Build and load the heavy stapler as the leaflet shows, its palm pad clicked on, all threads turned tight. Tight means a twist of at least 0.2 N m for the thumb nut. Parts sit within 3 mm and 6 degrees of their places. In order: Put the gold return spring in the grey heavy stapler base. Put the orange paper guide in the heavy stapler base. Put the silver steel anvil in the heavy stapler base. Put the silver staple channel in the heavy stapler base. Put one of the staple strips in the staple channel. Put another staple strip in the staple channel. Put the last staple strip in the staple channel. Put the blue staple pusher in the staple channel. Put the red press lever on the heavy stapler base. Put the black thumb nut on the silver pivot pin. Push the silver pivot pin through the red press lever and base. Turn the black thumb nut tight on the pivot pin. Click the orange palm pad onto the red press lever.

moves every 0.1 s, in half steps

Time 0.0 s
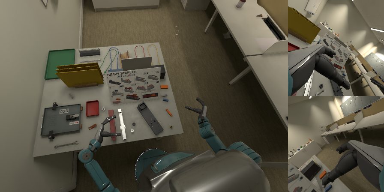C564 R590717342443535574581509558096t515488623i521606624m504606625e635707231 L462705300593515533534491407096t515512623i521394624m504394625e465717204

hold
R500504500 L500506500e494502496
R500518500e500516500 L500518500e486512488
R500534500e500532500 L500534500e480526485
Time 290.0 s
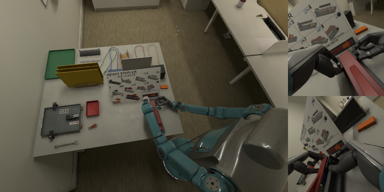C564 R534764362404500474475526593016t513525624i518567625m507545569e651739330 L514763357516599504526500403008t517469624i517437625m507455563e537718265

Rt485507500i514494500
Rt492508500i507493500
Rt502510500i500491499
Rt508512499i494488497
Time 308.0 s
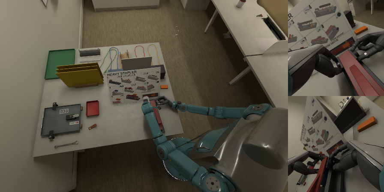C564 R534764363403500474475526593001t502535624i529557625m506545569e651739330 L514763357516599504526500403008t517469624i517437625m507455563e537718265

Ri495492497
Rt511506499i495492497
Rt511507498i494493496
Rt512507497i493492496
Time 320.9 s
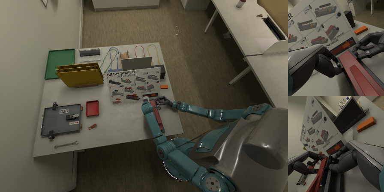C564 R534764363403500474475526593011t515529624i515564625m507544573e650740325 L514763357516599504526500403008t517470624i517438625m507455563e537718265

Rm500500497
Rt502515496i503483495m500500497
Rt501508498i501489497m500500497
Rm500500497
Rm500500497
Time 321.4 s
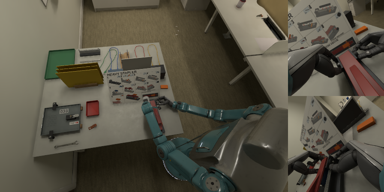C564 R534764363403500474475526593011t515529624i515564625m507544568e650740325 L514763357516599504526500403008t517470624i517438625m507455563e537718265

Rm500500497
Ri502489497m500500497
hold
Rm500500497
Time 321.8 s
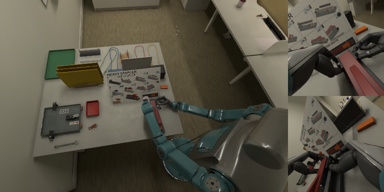C564 R534764363403500474475526593011t515529624i515564625m507544565e650740325 L514763357516599504526500403008t517470624i517438625m507455563e537718265

hold
R503498501
hold
hold
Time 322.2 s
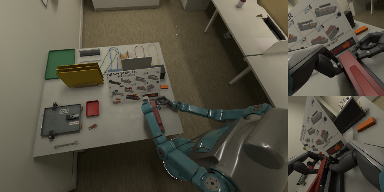C564 R534764363403500474475526593011t514529624i515564625m507544563e650740325 L514763357516599504526500403008t517470624i517438625m507455563e537718265

R500498500493500499500t502512497i502487496m500501500
R500498500486500497500t502514496i502485495
R503498501483500496500t503515496i503484495
R503498501485500496500t503509498i502490497
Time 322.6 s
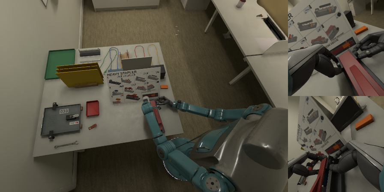C564 R534764363403500474476536590011t514529624i516564625m507545563e651740326 L514763357516599504526500403008t517470624i517438625m507455563e537718265

R501498502485500496500t504510497i502489497
R501498502482500495500t504513497i501486496
R503498501482500495500t504510497i501490497
R502498499483500496500t505512497i502488497
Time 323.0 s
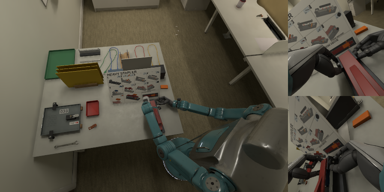C564 R534764363403500474477547585011t513528624i515564625m507545563e652740328 L514763357516599504526500403008t517470624i517438625m507455563e537718265

R502500499483500496500t506515496i502486496e505496517
R503500501482500495500t506517495i502483494
R501500502482500495500t506519494i502481493
R502500499483500496500t506521494i503480493
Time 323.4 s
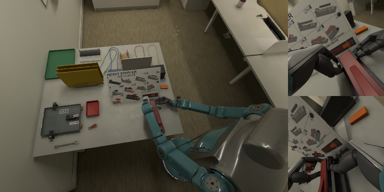C564 R534764363403500475479558578010t513529624i515563625m507545563e652739331 L514763357516599504526500403008t517470624i517437625m507455563e537718265

R502500499483500496500t507522493i504480493
R502502499482500495500
R502502499482500495500i503479492
R502500499482500495500
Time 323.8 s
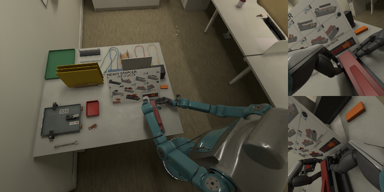C564 R534764363403500475482568571009t512530624i518562625m507545563e653738333 L514763357516599504526500403008t517470624i517438625m507455563e537718265

R502500499484498494500
R502500499485498496500t509521493
R502500499490500498500
Rt511521493
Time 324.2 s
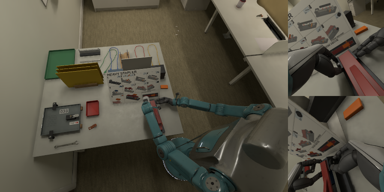C564 R534764363403500474483574565009t511530624i517562625m507545563e653737336 L514763357516599504526500403008t517470624i517438625m507455563e537718265

hold
hold
R502500499490500498500t512521493
R502500499485500496500
R502500499482500495500
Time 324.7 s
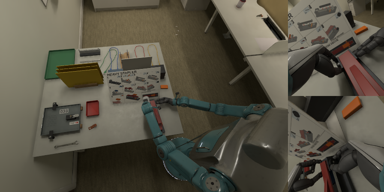C564 R534764363403500475484578561009t511530624i517562625m507545563e653737337 L514763357516599504526500403008t517470624i517438625m507455563e537718265

R502500499483500496500t513521492e501490522
R502500499486500497500
R501500502490498498500t514521492i501480492
R501500502493498499500
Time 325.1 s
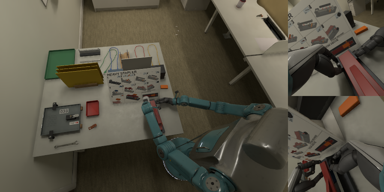C564 R534764363403500474486583553009t512530623i517562625m507545563e653735340 L514763357516599504526500403008t517470624i517437625m507455563e537718265

R503500501493500499500
R502500499493500499500t513522493i503481493
R500500500502500499500
R500500500504500500500
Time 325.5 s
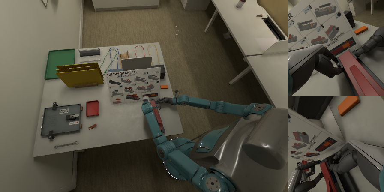C564 R534764363403500474486584552010t514529624i516562625m507545563e653735340 L514763357516599504526500403008t517470624i517437625m507455563e537718265

L500500500
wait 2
Rt509516495i502487495
Rt502505499i500496499
Rt500499500i500501500
Rt501498500i500501500
Rt501498500i500502500
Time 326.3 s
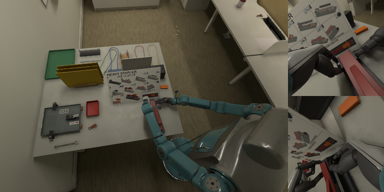C564 R534764363403500474486584553013t513527624i516564625m507545563e653735340 L514763357516599504526500403008t517470624i517437625m507455563e537718265

Rt501498500i500502500
Rt501494500i500506500m500499502
Rt501495500i499506500m500499506
hold
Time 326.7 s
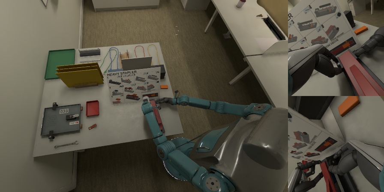C564 R534764363403500474486584552019t514523624i516569625m507544565e653735340 L514763357516599504526500403008t517470624i517437625m507455563e537718265

Rm499500506
Ri500501500m499500506
hold
Rm500500502
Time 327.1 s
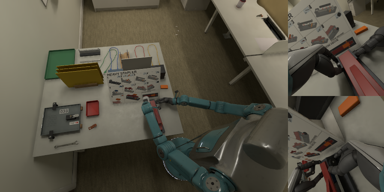C564 R534764363403500474486584552021t515521624i515572625m506543573e653735340 L514763357516599504526500403008t517470624i517437625m507455563e537718265

Rm500500502
hold
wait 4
R500500500511500504500
R500500500520500507500
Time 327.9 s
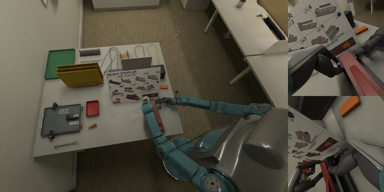C564 R534764363403500474485581557022t515521624i515572625m506543574e653735340 L514763357516599504526500403008t517470624i517437625m507455563e537718265

R499500498527500508500
R500500500534500509500
R500500500534500509500
R500500500534500509500
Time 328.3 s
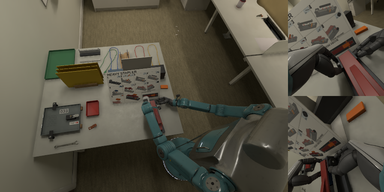C564 R534764363404500474480564574022t515521624i515572625m506543574e653737335 L514763357516599504526500403008t517470624i517437625m507455563e537718265

R500500500535500511500
R502500499535500511500
R500498500534500509500
R500500500533500510500
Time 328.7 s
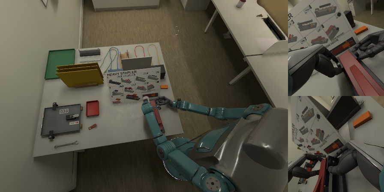C564 R534764363404500473476541588022t515521624i515572625m506543574e652739329 L514763357516599504526500403008t517470624i517437625m507455563e537718265

R500500500530500509500
R501500497525500507500
R499500498515500504500
R500500500
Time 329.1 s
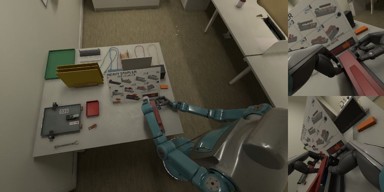C564 R534764362404500473474526593022t515521624i515572625m506543574e650740325 L514763357516599504526500403008t517470624i517437625m507455563e537718265

hold
Rt501502500i500497500
Rt501504500i500495500
hold
Rt500504500i500495500
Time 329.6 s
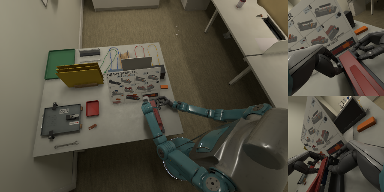C564 R534764362404500473474526593017t515524624i516568625m506543574e650740325 L514763357516599504526500403008t517470624i517437625m507455563e537718265

Rt500503500i500495500
Rt500503500i500495500
R500500500t500503501i499500500
Rt500503500
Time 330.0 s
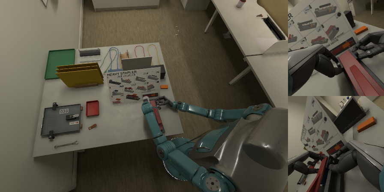C564 R534764363404500473474526593012t515528624i515566626m506543574e650740325 L514763357516599504526500403008t517470624i517437625m507455563e537718265

Rt500504500
Rt500504499i501493499
Rt501511497i503484496m500500497
Rt502519493i504477492
Rt502521493i504476491m500500497
Rm500500497
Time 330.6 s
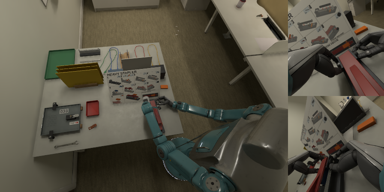C564 R534764363404500473474526593009t515530624i517564626m506544572e650740325 L514763357516599504526500403008t517470624i517437625m507455563e537718265

Rt502521493m500500497
Rm500500497
Rm500500497
hold
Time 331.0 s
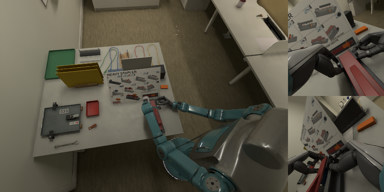C564 R534764362404500473474526593009t516531624i518564626m506544568e650740325 L514763357516599504526500403008t517470624i517438625m507455563e537718265

Rt503521493m500500497
hold
Rm500500497
hold
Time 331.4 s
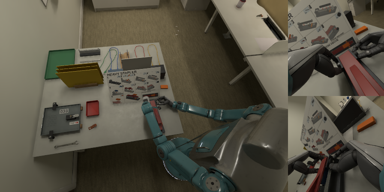C564 R534764362404500473474526593009t516531624i518564626m506544564e650740325 L514763357516599504526500403008t517470624i517438625m507455563e537718265

R501496502
Rm500501499
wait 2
R500496500493500499500
R500496500488500497500t504521492
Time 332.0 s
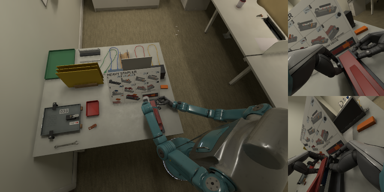C564 R534764363404500473474527593009t515530624i518564626m506545563e650740325 L514763357516599504526500403008t517470624i517437625m507455563e537718265

R501498502485500496500
R501498502483500496500
R500498500483500496500t506521493
R500498500482500495500
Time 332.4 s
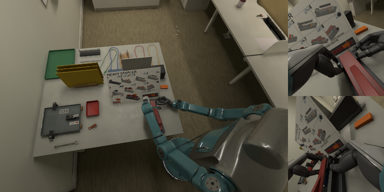C564 R534764363404500473475538589009t514530624i518564626m506545563e651740327 L514763357516599504526500403008t517470624i517437625m507455563e537718265

R500498500482500495500t508522493
R500498500483500496500
R500498500483500496500
R500498500483500496500t511522492i500477491
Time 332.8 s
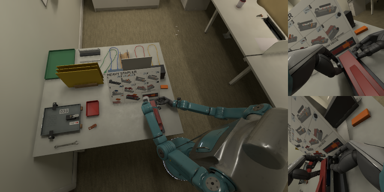C564 R534764363403500474477551583009t512530624i519564626m506545563e652739330 L514763357516599504526500403008t517470624i517438625m507455563e537718265

R500500500488500497500
R502500499492500497500
R502500499492500497500t512523492i503479492
R500498500493500499500
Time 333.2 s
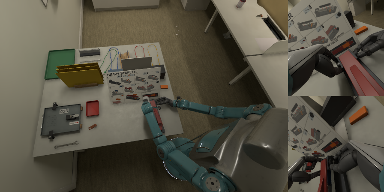C564 R534764362403500474479557579009t513530624i515564625m506545563e653739331 L514763357516599504526500403008t517470624i517438625m507455563e537718265

R501498502495498498500e503494516
R501498502495498498500e503494518
R500498500493500499500e503496512
R502500499493500499500
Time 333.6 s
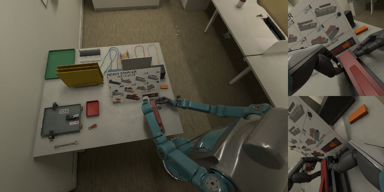C564 R534764363404500474479561576009t517531624i515564625m506545563e653738333 L514763357516599504526500403008t517470624i517438625m507455563e537718265

R502500499495500498500
R500500500495500498500
R502500499493500499500 Lt503476491
R502500499492500497500
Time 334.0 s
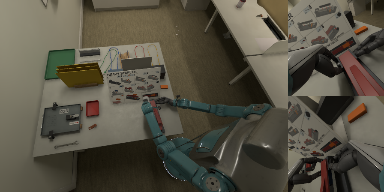C564 R534764363404500474480564574009t517531624i515564625m506545563e653737335 L514763357516599504526500403008t517470624i517438625m507455563e537718265

R502500499488500497500
R502500499485500496500
R501500497488500497500t506521493
R501500497490500498500
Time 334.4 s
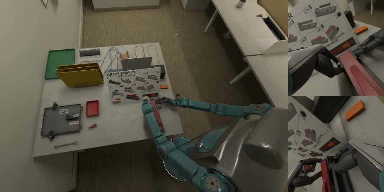C564 R534764363403500474481570569009t517531624i515564625m506545563e653737336 L514763357516599504526500403008t517470624i517438625m507455563e537718265

hold
R502500499493498499500
R501500497492498497500
hold
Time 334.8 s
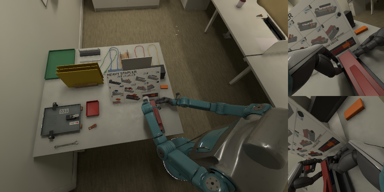C564 R534764363404500473482574565009t516531624i515564625m506545563e653736338 L514763357516599504526500403008t517470624i517438625m507455563e537718265

R501500497496500500500
R501500497497500499500
hold
hold
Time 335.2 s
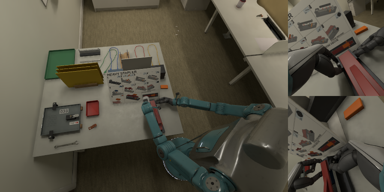C564 R534764363404500474483574565009t516531624i515564625m506545563e653736338 L514763357516599504526500403008t517470624i517437625m507455563e537718265

R501500497490500498500
R501500497485500496500
R501500497483500496500
R501500497483500496500
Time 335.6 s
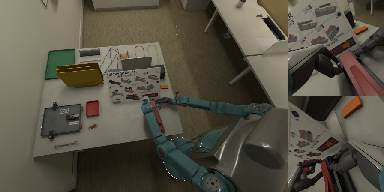C564 R534764363403500474484579559009t515531624i515564625m506545563e653735339 L514763357516599504526500403008t517470624i517438625m507455563e537718265

R501500497485500496500
R501500497489498496500
R501500497493498499500
R501500497493500499500
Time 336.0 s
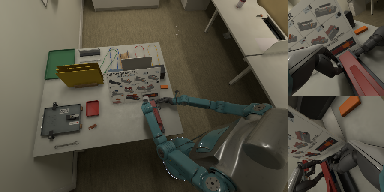C564 R534764363404500474485584553009t514531624i515564625m506545563e653734341 L514763357516599504526499403008t517470624i517438625m507455563e537718265

R501500497493500499500
R501500497493500499500t510522493
hold
hold
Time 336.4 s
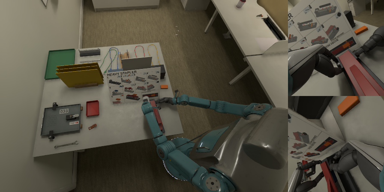C564 R534764363403500474486586550009t514531624i515564625m506545563e653734341 L514763357516599504526500403008t517470624i517437625m507455563e537718265

Rt505511497i501489497
Rt500500499i500499500
Rt500499500i500501500
Rt501498500i500501500
R501500497t501498500i500501500
Rt501497500i500502500
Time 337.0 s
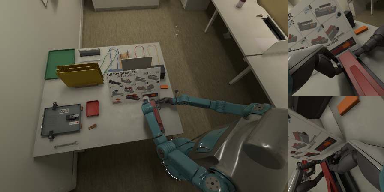C564 R534764362403500474486586549013t514528624i515567626m506545563e653734341 L514763357516599504526500403008t517470624i517437625m507455563e537718265

Rt501493500i500506499m500500503
Rt501494500i500507499m500498507
Ri500504500m500498508
Ri500501500m500499507
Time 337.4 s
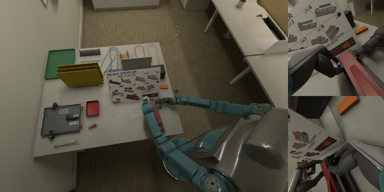C564 R534764362403500474486586549021t515522624i515573625m506543570e653734341 L514763357516599504526500403008t517470624i517437625m507455563e537718265

Ri500499500m500501505
Ri500499500m500500502
Rm500501502
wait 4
R500502500
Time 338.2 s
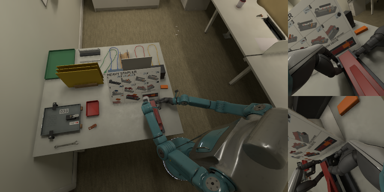C564 R534764362403500474486586549022t515522624i515572625m506544574e653734341 L514763357516599504526500403008t517470624i517437625m507455563e537718265

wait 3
Lt501487496i501513496
Lt499500500i500501500
Lt500501500i500499500
Lt500501500i500499500
Lt501502500i501498500
Lt501502500i501498500
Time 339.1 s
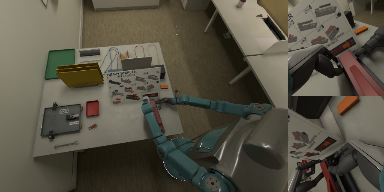C564 R534764362403500474486586549022t515522624i515572625m506544574e653734341 L514763357516599504526500403013t517473624i517435626m507455563e537718265

Lt500506500i500494500m500501504
Lt498506500i498495499m500502507
Lm499501509
Lt498501500
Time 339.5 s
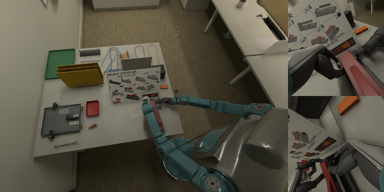C564 R534764362403500474486586549022t515522624i515572625m506544574e653734341 L514763357516599504526500403020t516478624i516430625m506457571e537718265

Lt499499500m500499504
Lm500500502
Lm500500502
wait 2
R510498502 L497488499
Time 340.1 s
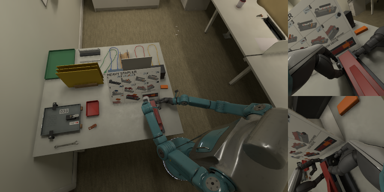C564 R534764362404500474486586549022t515522624i515572625m506544574e653734341 L514763357516599504526500403019t515477624i516429625m506457574e537718265

R520494507501500497500 L494476496
R531482515504498494500e531492521 L487464486503498503500
R538470523509496492500t500496500i500503500e536486532 L477456473507496506500e475508463
R534456529516494487500t500493500i500507500 L466458447510494509500e458514429
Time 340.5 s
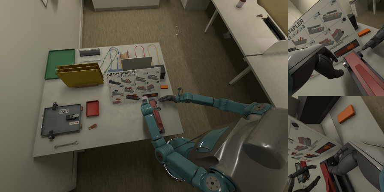C564 R542759366404506472490584553024t515520624i515574625m506544574e659733345 L510754353513599508528504404019t515477624i516429625m506457574e534719261

R526448535523492482500 L461464425514492513500e461526404
R518446538525490478500 L457472410520492515500
R518454538526490476500 L452476405522490516500
R518466538526490476500 L452476403522490516500
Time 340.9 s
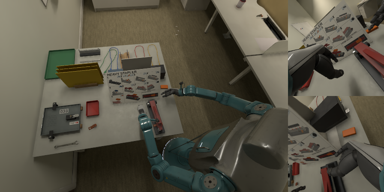C564 R546750374409527469499573568032t515515624i515579625m506544574e661727354 L500748335500597523533522408019t515477624i516429625m506457574e528725238

R518476538527490477500 L452476403521490517500
R516482537527490477500 L453478407521490517500
R516486537529490477500 L457482416518490516500
R517490539528490475500 L469486437514492512500
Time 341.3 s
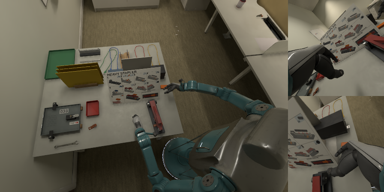C564 R550747382418549471505557582032t515515624i515579625m506544574e660720361 L490743316486592536536539415019t515477624i516429625m506457574e529727215

R518494538526490476500 L478490459509496507500
R517498539527492477500e494470522 L489496481
R515504535527492477500
R517506534526490476500
